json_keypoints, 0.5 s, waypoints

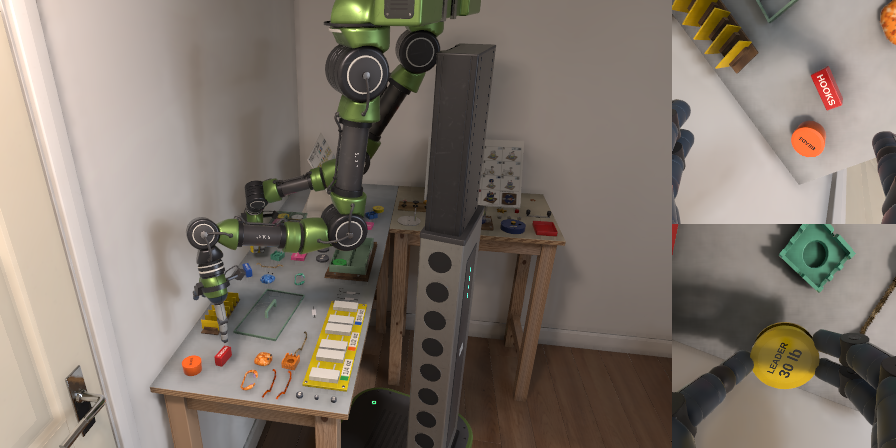R 589 -48 50, 0 0 -100, -71 70 0, 41, tips 0 -30 145, 12 28 147, -12 28 146. L 370 468 143, 30 -16 -94, -82 45 -34, 126, tips 0 75 145, 12 -74 147, -12 -74 147. Base. Camera -384 1289 893, 40 -81 -42, -90 -44 -1
{"right": {"points": [588.4, -48.1, 169.9, 610.5, -69.8, 50.0, 566.6, -26.7, 49.8], "thumb": [0.0, -30.1, 145.2], "index": [11.5, 28.5, 146.7], "middle": [-11.5, 28.4, 146.4]}, "left": {"points": [334.2, 487.1, 255.8, 309.9, 500.5, 118.1, 430.4, 434.6, 168.0], "thumb": [0.0, 75.2, 145.4], "index": [11.5, -74.1, 146.5], "middle": [-11.5, -74.1, 146.5]}, "base": [0.0, 0.0, 0.000]}

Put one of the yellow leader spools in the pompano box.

{"right": {"points": [463.9, -128.8, 197.8, 475.8, -149.1, 77.8, 450.9, -108.6, 77.9], "thumb": [0.0, -19.2, 142.6], "index": [11.5, 20.3, 145.0], "middle": [-11.5, 21.1, 144.7]}, "left": {"points": [334.1, 487.0, 255.9, 309.8, 500.5, 118.2, 430.3, 434.5, 168.0]}}
